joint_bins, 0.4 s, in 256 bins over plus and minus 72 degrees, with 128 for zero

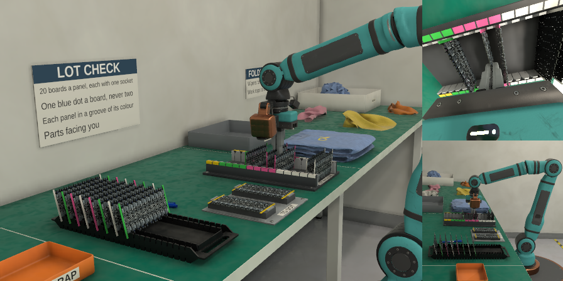R joints -11 -17 126 0 71 -97, 458 77 78, 0 0 -100, -95 -32 1, 4. Camera -524 1111 407, 77 -61 -20, -63 -78 -3

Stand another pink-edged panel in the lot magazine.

128 128 128 128 128 128 0
